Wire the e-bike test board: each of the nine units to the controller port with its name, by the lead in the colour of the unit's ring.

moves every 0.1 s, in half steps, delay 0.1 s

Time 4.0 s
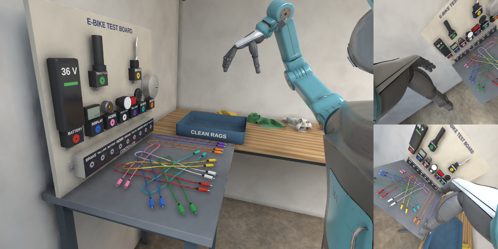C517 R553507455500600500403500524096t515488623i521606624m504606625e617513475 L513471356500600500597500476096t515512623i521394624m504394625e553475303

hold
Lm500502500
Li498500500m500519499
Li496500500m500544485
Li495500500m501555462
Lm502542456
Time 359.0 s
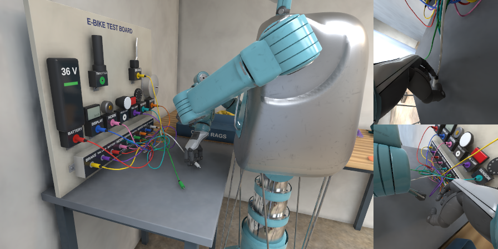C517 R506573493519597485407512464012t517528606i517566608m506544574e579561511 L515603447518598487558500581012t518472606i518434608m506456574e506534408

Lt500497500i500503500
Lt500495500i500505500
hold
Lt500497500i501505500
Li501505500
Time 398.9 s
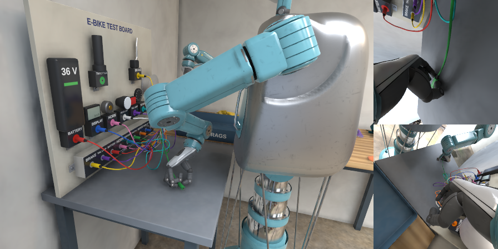C517 R502545526491594533485531406012t517528606i517566608m506544574e568521548 L500606409518589459591501541004t517467606i518440607m507456574e489528381

Lt500497500i500505500
Lt501501500i500501500
Lt501493496i501508496m500500498
Lt502484490i503515490m500500497
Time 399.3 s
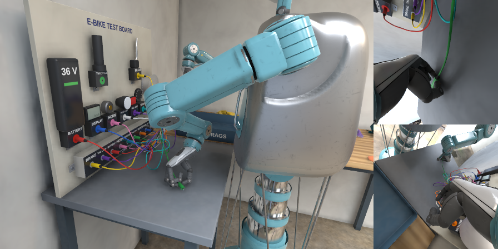C517 R502545526491594533485531406012t517528606i517566608m506544574e568521548 L500606409518589459591500541002t517466606i518442607m507456574e489528381

Lt503478486i504520486m500500497
L503500499m500500497
L503494499t504479488i504520487m500500497
L500486500t504480488m500500497e493486503
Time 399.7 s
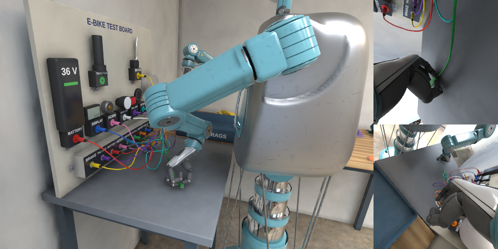C517 R502545526491594533485531406012t517528606i517566608m506544574e568521548 L501605409518589459591500541000t517463604i519443607m507456570e489528381

L494474501498506499500t503483491i503518489m500500497
L491462503498512499500t502487493i503514491m500500497
L485444504498520499500t502490496i502511494m500500497
L478430507498528499500t502492496i502510495m500500497
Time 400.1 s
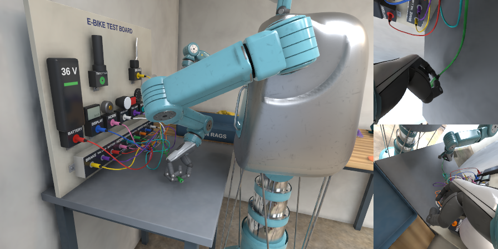C517 R502545526491594533485531406012t517528606i517566608m506544574e568521548 L499597409515589457594500533000t517464605i518443607m507456566e486522381

L473426508497534501500m500500497
L472430510496536499500i502510494
L469436510496536499500t502488494i502512492m500499498e479434498
L469440510497536501500t502486493i502514491
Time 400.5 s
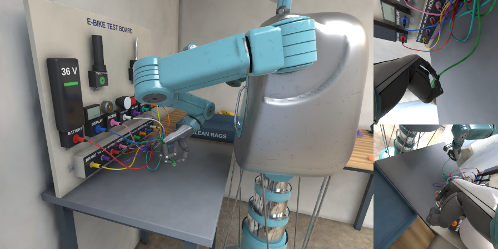C517 R502545526491594533485531406012t517528606i517566608m506544574e568521548 L492582411504588452600500508000t518465606i518443608m507456563e481510380

L470446509497538501500t502483490i503516489
L472452510496538499500t502487493i503513492m500499499
L472456510496538499500t502489494i503512492
L470456509497536501500t502486493i502514491
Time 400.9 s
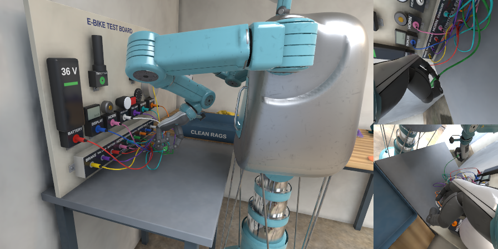C517 R502545526491594533485531406012t517528606i517566608m506544574e568521548 L485570413488586451597500477001t518464605i518443607m507455562e478497377

L469458510497536501500t502489495i503512493
L471458511497536501500e496444473
L472458510499538502500t502491496i502510494e500442471
L470458509499538502500m500500501
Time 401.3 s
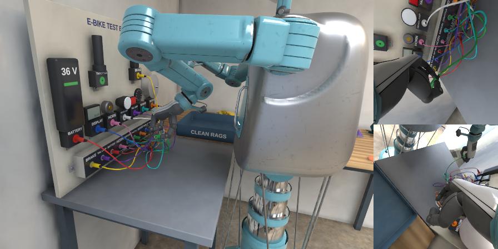C517 R502545526491594533485531406012t517528606i517566608m506544574e568521548 L478562416476586454589500454001t518465606i519443608m507454562e478486372

L470458509497536501500t501490495i502511493
L472458510497536501500
L472458510499538502500
L470460509499538502500
